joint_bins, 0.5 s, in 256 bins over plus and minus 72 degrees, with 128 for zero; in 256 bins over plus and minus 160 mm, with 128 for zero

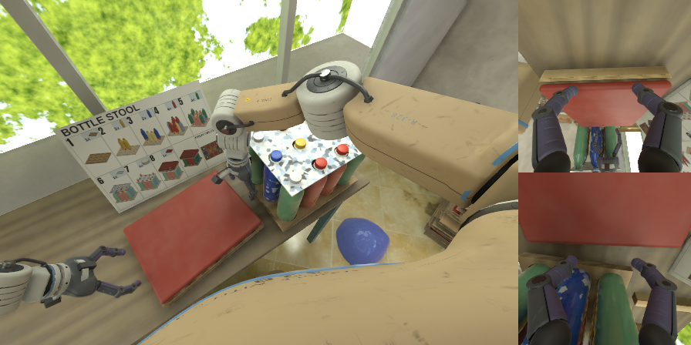R joints 77 -5 -113 50 -65 3 129, 429 -95 874, 0 0 -100, 94 34 0, 83, tips 0 -50 146, 0 50 147. L joints 72 61 -119 112 -25 -11 -33, 302 261 873, 15 -43 -89, 94 34 0, 84, tips 0 50 146, 0 -50 146. Torso joints 625. Base. Head -21 56. Camera 83 -23 1482, 52 -20 -83, -35 -94 0

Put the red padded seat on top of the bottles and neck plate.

116 119 120 103 138 134 118 169 128 128 128 128 128 128 115 119 128 112 139 130 122 169 128 128 128 128 128 128 128 128 128 128 128 128
